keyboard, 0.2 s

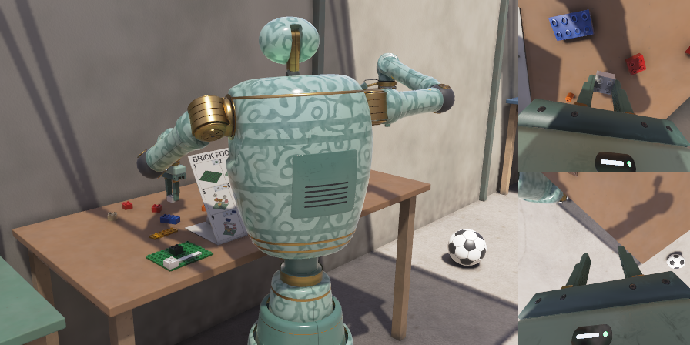R 470 381 1982, 0 100 -1, -11 1 99, 50. L -324 628 1870, -1 100 -1, -73 0 69, 31. Base. Camera 692, 0 28 96, 100 1 0

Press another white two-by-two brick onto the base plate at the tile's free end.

L> x9 B -10 -18 5.9
